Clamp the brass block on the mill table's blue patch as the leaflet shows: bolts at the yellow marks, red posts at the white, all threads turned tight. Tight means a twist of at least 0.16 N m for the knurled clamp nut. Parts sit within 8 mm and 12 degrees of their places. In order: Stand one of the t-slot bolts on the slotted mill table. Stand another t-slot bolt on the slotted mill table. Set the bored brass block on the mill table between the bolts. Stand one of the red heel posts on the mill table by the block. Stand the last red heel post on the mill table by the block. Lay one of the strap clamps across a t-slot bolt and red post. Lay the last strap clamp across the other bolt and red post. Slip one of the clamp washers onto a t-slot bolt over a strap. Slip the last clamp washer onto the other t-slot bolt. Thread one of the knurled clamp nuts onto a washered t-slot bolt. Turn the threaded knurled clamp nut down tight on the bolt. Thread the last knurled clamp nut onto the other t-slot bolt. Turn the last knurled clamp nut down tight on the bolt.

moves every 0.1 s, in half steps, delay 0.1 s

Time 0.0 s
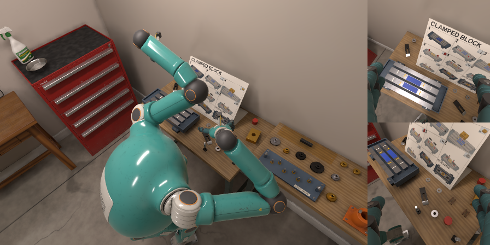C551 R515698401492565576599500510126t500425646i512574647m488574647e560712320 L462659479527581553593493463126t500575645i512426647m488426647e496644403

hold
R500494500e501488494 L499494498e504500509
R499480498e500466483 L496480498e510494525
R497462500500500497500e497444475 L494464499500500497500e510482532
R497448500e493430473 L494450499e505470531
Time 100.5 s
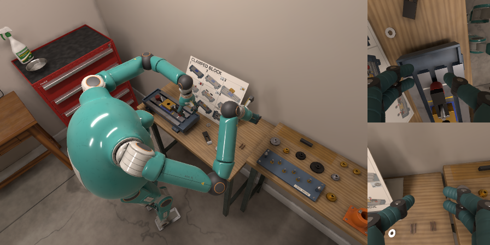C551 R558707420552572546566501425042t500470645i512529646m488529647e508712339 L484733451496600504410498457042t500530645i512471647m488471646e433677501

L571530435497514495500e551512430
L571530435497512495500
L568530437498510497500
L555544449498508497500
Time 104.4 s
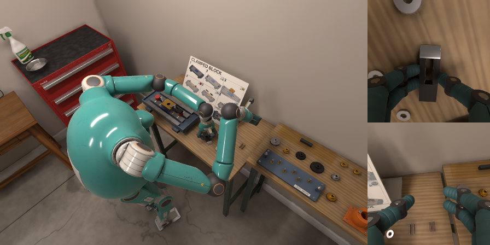C551 R558708420552572546566500425042t500470645i512529646m488529647e508712338 L504760431500600500405500469022t500520645i512481646m488481646e445691475

L495466506500498500500e502476516
L483436517500492500500
L465418534500488500500
L449418549500486500500
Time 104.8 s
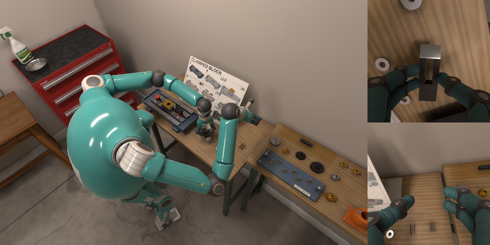C551 R558708419552572546566500425042t500470645i512529646m488529647e508712338 L500749434500600500406500465022t500520645i512481646m488481646e443685483

L441426559500486500500
L435434563498484501500
L431438566498480501500e446468580
L431444569500474503500e442468573
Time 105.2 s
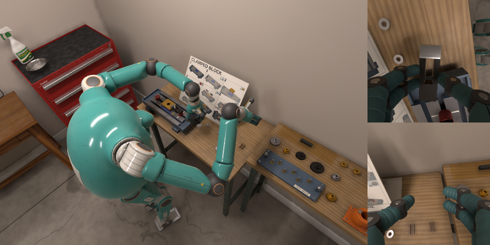C551 R558708420552572546566500425042t500470645i512529646m488529647e508712338 L487734448501600500411501453022t500520645i512481646m488481646e433678500

L431448569501472502500e437472567
L428458571501472502500e427478566
L424472576498476501500e417484566
L422482580498482501500e407486563
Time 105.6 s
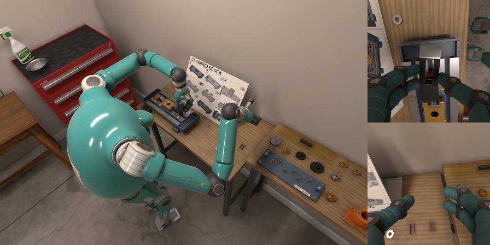C551 R558708420552572546566500425042t500470645i512529646m488529647e508712338 L471725463501600500422501437022t500520645i512481646m488481646e417673515

L421488578500488503500
L419490579501492502500
L419494579501494502500
L419498579500496500500
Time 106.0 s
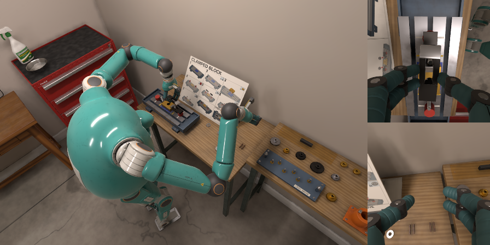C551 R558708420552572546566500425042t500470645i512529646m488529647e508712338 L454723481501600500427501432022t500520645i512481646m488481646e395670526

L421504578498496501500
L426516572
L436526562501496502500
L457530543
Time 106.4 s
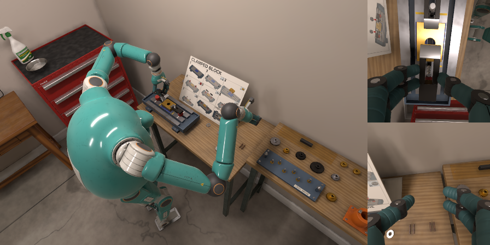C551 R558708420552572546566500425042t500470645i512529646m488529647e508712338 L438726496500600500429500430022t500520645i512481646m488481646e371667529

L479528522
L495518506
hold
hold
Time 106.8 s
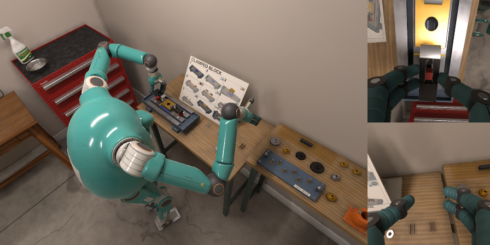C551 R558708420552572546566500425042t500470645i512529646m488529647e508712338 L435730499500600500429500429022t500520645i512481646m488481646e367668529

hold
Lt500481492i500516494m500517493
hold
hold
L499504498501498502500
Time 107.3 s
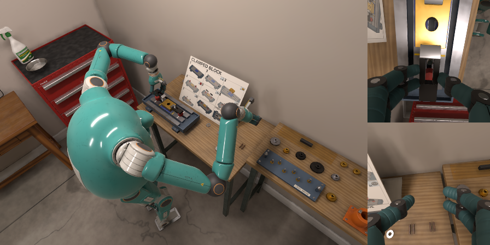C551 R558708420552572546566500425042t500470645i512529646m488529647e508712338 L435730499500600500429500429022t500520645i512481646m488481646e367668529

L500512497504498502500
L500518497
L499522498501500502500
L498526501
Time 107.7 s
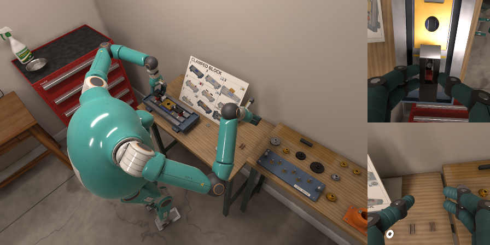C551 R558708420552572546566500425042t500470645i512529646m488529647e508712338 L435734498499600502430501429022t500520645i512481646m488481646e369670529

L500528500
L500524500
L500516500t500485495i500512496m500512496
L500508500t500495499i500504499m500504499
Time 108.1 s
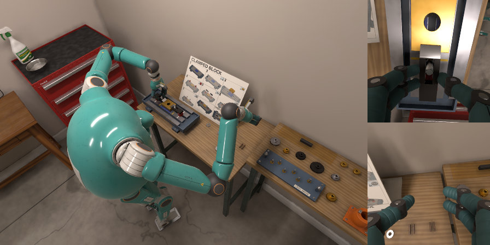C551 R558708420552572546566500425042t500470645i512529646m488529647e508712338 L435739498499600502430500429023t500520645i512481646m488481646e369673529

Lt500501500i500499500m500499500
Lt500502500i500498500m500498500
Lt500503500i500497500m500497500
Lt500503500i500496500m500496500
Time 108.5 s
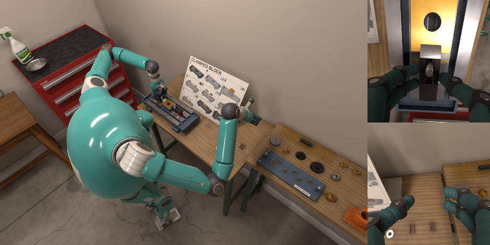C551 R558708420552572546566500425042t500470645i512529646m488529647e508712338 L435739498499600502430501429028t500523645i512479646m488479646e369673529

Lt500504500i500495500m500495500
Lm500496500
hold
Lt500501500
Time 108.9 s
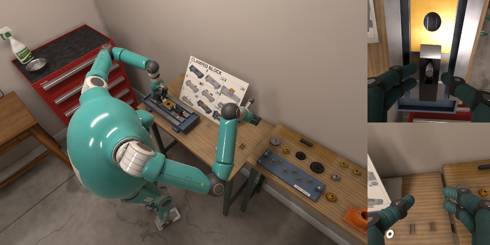C551 R558708420552572546566500425042t500470645i512529646m488529647e508712338 L435739498499600502430500429037t500528645i512474646m488473646e369673529

Lt500501500m500499500
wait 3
L500486500
L500468500e500476500
L501452502
L502444499
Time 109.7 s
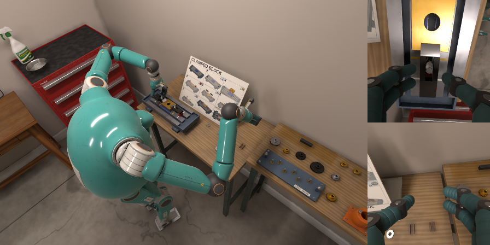C551 R558708420552572546566500425042t500470645i512529646m488529647e508712338 L435735498499600502430501429038t500528645i512474646m488473646e369669529

L500454500
L500468500
L500486500
L500496500
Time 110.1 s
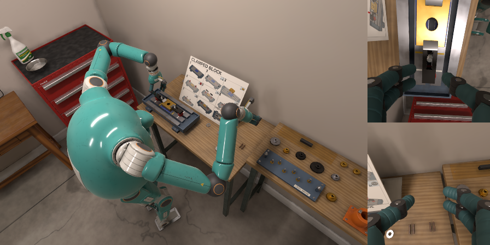C551 R558708420552572546566500425042t500470645i512529646m488529647e508712338 L435726498499600502430501429038t500528645i512474646m488473646e369665529

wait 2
Lt500503501i500497501m500498501
Lt500514504i500486504m500486504
Lt500529504i500469504m500471504
Lt500540500i500464501m500460500
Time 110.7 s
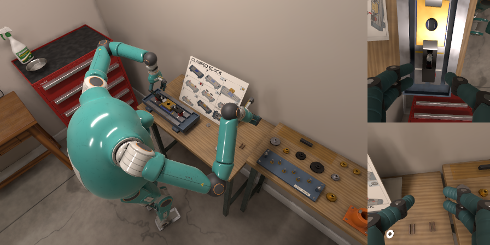C551 R558708420552572546566500425042t500470645i512529646m488529647e508712338 L435726498499600502430501429066t500542649i512459650m488459650e369665529

Lt500530497i500467496m500469496
Lt500518496m500480496
Lt500508497m500491497
Li500496499
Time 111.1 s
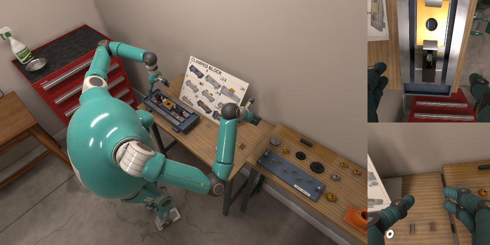C551 R558708420552572546566500425042t500470645i512529646m488529647e508712338 L435726498499600502430501429126t500573646i512428647m488427647e369665529

hold
R500492497500502500500 L502490499500504500500t500490500i500509500m500508500
R503478493 L507472495500512500500t500488500i500512500m500512500
R513470474500506500500 L519462489500520500500t500489500i500511500m500511500
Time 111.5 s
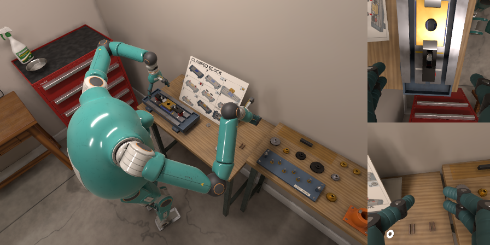C551 R558706419552572545565500424042t500470645i512529646m488529647e509711339 L436723498499600502427501432114t500566646i512435647m488434647e369665529

R525474445500510500500 L535464477498530501500t500492499i500511499m500510499
R536484423500516500500e498486452 L552474466498536501500i500511500m500511500
R542494414500520500500e493490446 L563488460500538500500t500495500i500511500m500511500
R538504419500520500500 L568504457500536500500t500494500i500512499m500512500
